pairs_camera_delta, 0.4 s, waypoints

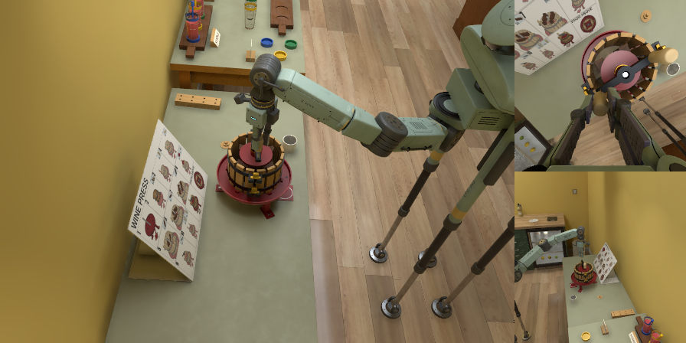R 5 -88 1249, -7 66 75, 52 -61 59, 22. Base. Camera 1180, 6 -66 -74

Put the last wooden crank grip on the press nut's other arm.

position x=-1 y=+7 z=+10 rotation rx=-0.1 ry=-0.1 rz=+0.1 grip=-22 | base forward=+1 left=+0 turn_left=+0.0
